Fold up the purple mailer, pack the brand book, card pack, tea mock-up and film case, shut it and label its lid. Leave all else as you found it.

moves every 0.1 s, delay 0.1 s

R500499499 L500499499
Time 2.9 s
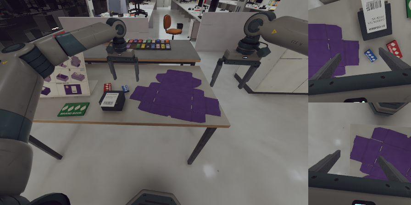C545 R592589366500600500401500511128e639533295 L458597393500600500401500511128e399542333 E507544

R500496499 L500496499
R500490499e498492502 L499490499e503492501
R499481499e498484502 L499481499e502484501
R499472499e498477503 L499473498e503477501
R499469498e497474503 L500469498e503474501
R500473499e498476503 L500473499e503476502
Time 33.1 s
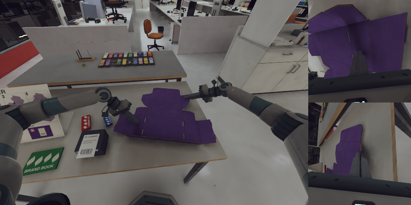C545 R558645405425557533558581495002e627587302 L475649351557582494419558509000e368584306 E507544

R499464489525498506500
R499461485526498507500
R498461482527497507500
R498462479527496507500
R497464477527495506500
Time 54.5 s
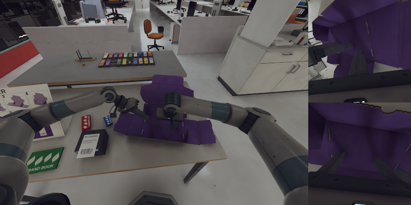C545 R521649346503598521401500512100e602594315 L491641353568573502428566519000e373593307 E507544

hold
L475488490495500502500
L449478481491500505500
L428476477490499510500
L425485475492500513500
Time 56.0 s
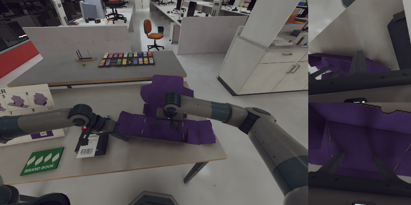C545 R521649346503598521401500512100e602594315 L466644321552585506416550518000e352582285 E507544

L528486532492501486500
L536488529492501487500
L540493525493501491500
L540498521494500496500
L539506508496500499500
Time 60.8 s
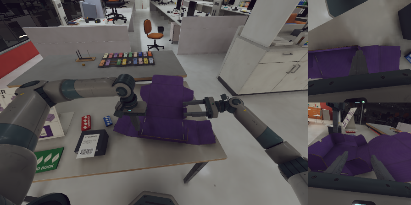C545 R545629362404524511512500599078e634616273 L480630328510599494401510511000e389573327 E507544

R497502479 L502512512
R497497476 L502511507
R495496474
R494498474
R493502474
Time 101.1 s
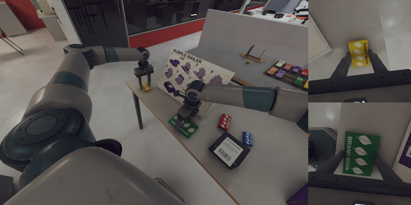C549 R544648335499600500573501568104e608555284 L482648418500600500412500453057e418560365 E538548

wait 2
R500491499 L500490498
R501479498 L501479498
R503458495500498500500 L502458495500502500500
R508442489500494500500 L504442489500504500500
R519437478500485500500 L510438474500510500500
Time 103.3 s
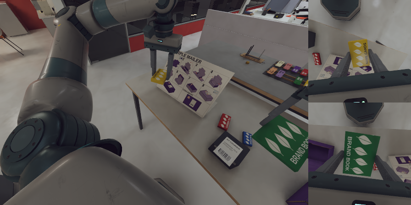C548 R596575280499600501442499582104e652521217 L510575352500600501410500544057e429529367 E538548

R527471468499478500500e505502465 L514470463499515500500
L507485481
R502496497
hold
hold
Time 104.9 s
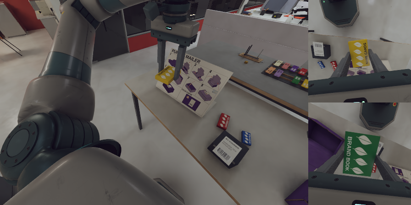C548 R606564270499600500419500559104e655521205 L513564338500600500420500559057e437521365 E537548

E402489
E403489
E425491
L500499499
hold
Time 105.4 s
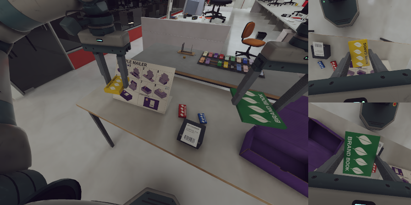C545 R576566311499600500402500518104e649522274 L463565331500600500402500518057e382522322 E511545

hold
hold
hold
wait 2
B500498499
B499490493
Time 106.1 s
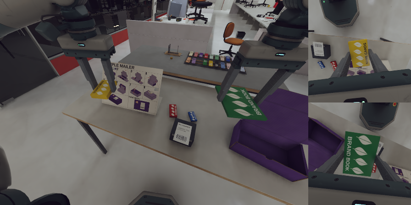C545 R571566315500600500401500511104e646522283 L456565328500600500401500512057e376522313 E507544

R501499499 B498478483
B497466474
B496456466
B494447459
B493441455
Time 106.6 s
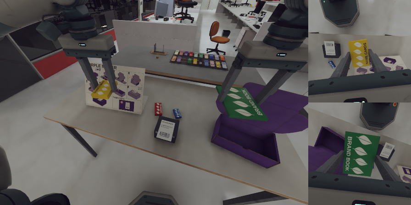C545 R571566315500600500401500511104e643522285 L457565328500600500401500512057e373522312 E507544

B493438452
B493437451
B493438452
B493442455
B494448459
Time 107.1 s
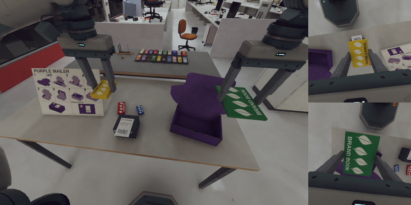C545 R570566315499600500401499511104e641522286 L456565328500600500401500512057e371522312 E507544

B496457465
B497467474
B498478483
B499489492
hold
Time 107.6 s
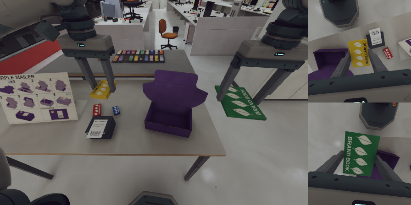C545 R570566315499600500401499511104e643522284 L455565328499600500401499512057e374522313 E507544

hold
hold
hold
hold
hold
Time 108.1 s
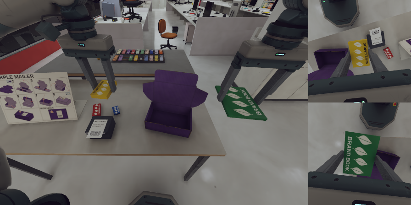C545 R571566315500600500401500511104e646522283 L456565328500600500401500512057e376522313 E507544

hold
hold
R490517512500502500500
R480535526500503500500
R473548536500504500500
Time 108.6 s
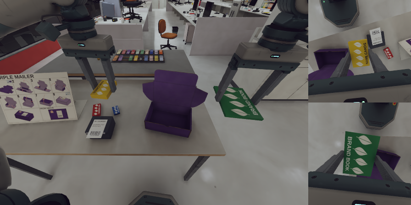C545 R570567316499600500401499512104e645523284 L456565328500600500401500512057e376522314 E507544

R471550538501505500500e477522535
R471549537501505500500e476521533
R471549536502505500500e474521532
R469548535502504500500
R466547534502503500500
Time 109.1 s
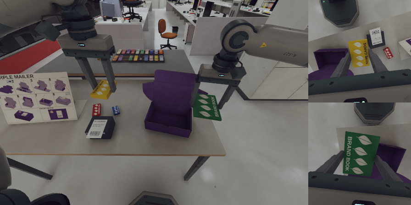C545 R556592335500600499402500520104e634533300 L456565328500600500401500512057e376522313 E507544

R461545532501502500500
R457544530
R456545526
R460548522
R471555516
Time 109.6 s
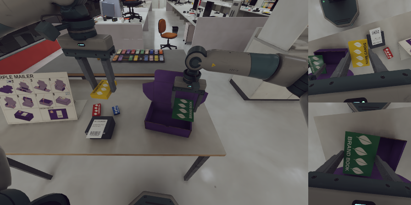C545 R537614348501600499403501522104e617544315 L456565328500600500401500512057e376522313 E507544

R482561509
R492566504e489538505
R498564501
R500548499
R501529499
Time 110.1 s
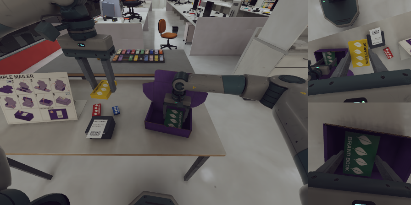C545 R531643352500600499403501522104e608560320 L456565328500600500401500512057e376522313 E507544

R501513499
R501506499
R500502499
hold
hold
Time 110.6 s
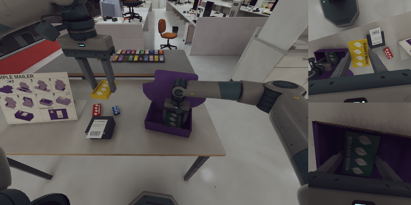C545 R531648352500600500403500522104e608566319 L456566328500600500401500512057e376522313 E507544

hold
hold
hold
R501498500
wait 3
R501499499500500500510
hold
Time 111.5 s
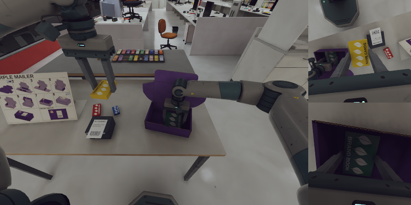C545 R531648352500600500403500522104e608566319 L456566328500600500401500512057e376522313 E507544

hold
hold
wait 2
R500473499
R501447499
R502429498
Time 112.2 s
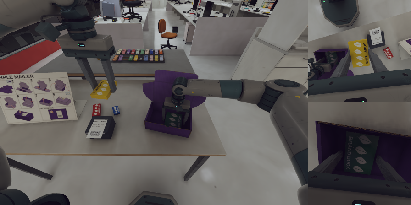C545 R531643352500600500403500522114e608564319 L456566328500600500401500512057e376522313 E507544

R507428496 L504501500
R519433492500500500500 L519514509500501500500
R534440488e529465482 L537528519500503500500
R546448484e539470474 L549538526500504500500
R553452482e542474469 L554540528501504500500
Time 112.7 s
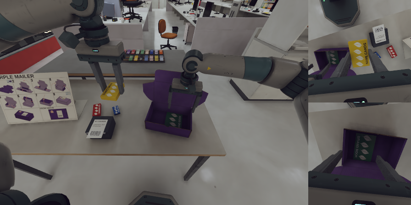C545 R537615350500600501403500522114e616547316 L462570331500600500401500513057e382524318 E507544

R552453477e542478466 L553540528501504500500
R547451472499499500500e537478466 L552540527501504499500
R537449465499497500500e533476466 L551541527501504499500
R528448458499496499500 L551541527502503499500
R521447454499495499500 L554540523502503499500
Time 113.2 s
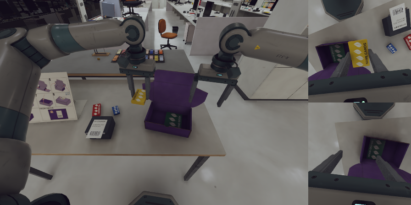C545 R560591338499600501402499520114e634535300 L487591346499600499402500520057e402532333 E507544

R519447452499494499500 L557539518
R518447452499494500500 L559537510
R517450454499495500500e515477471 L561536503501501499500e559520513
R511465468 L561536499e559519509
R504483484499498499500 L559539498501500499500
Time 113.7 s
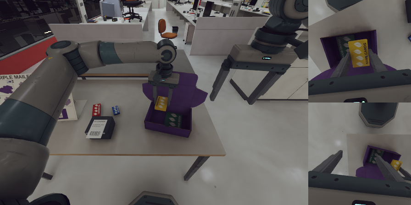C545 R569567317500600501401499512114e643524286 L514609352499600499403500522057e427542341 E507544

L546549498
L531558499
R498499499 L515566499
L505565499e508541498
L500550499e504530498
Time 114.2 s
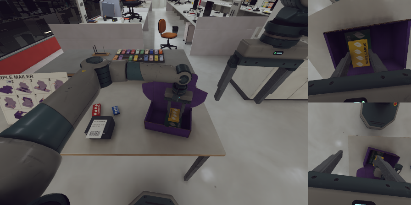C545 R569565315500600500401500511114e644521284 L530634352500600500402500522057e446556343 E507544

L499529499
R499500499 L499513500
L499507499
hold
hold
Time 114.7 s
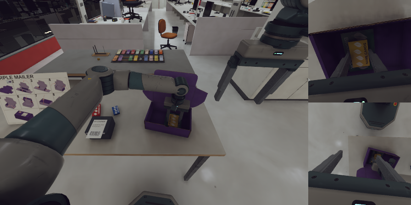C545 R569565315500600500401500511114e644521284 L531646352500600500402500522057e447565343 E507544

L499499500
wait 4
R498499499 L498499500
R497499499 L497499500
hold
hold
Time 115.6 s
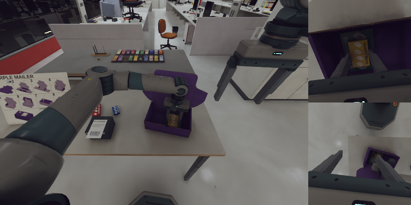C545 R569565315500600500401500511114e644521284 L530647352500600500402500522057e447565343 E507544

hold
hold
L499499499500500500510
hold
L499499500
hold
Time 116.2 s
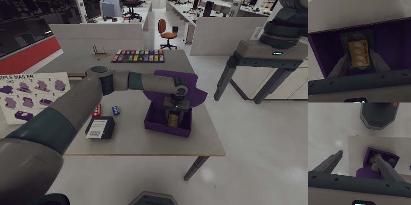C545 R569565315500600500401500511114e644521284 L530647352500600500402500522067e446565343 E507544

hold
hold
L499472499
L499446499
L495427500e493458503
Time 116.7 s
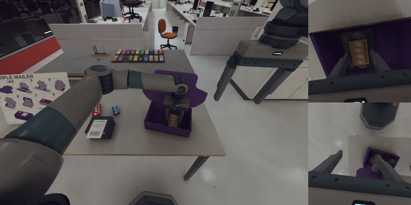C545 R569565315500600500401500511114e644521284 L530641353500600500402500522067e446564342 E507544

L487428500e489457501
L471436503e472461499
L454447506
L442455509
L437459509
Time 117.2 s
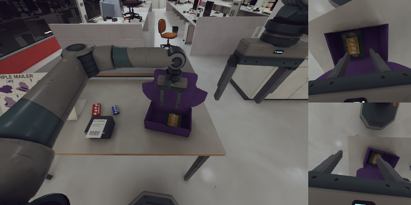C545 R569565315500600500401500511114e643521284 L521614354500600501402500522067e436545343 E507544

L435463507
L433470504499499501500e443486486
L431485496499496501500e438493482
L429501487500493501500
L430515480500491501500
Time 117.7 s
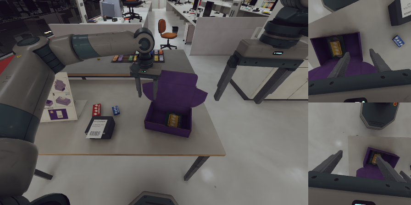C545 R569565315500600500401500511114e644521284 L489600356501600500402500519067e409538337 E507544

L431520478499490501500
L431523483499490501500
L430524489499489500500
L430525499500489500500e446516461
L431525507500489500500e451514460
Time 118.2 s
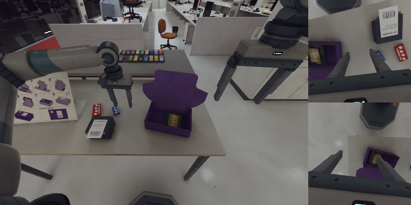C545 R569565315500600500401500511114e644521284 L457609348501600500400501503067e380545322 E507544

L432525511500489501500e458515462
L432525514499488501500e464514464
L435525520500488501500e471513469
L438525527500488501500e480511476
L442524536501489501500e489509487
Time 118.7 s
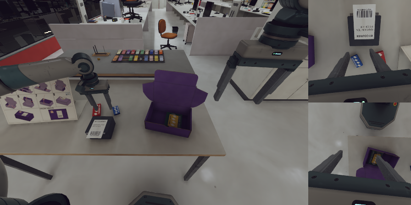C545 R569566316500600500401500511114e644521285 L427622355501600500401501485067e360552304 E507544

L446523543501490501500
L448522548501490501500
L452520546501490501500
L467513531
L485505514501497501500
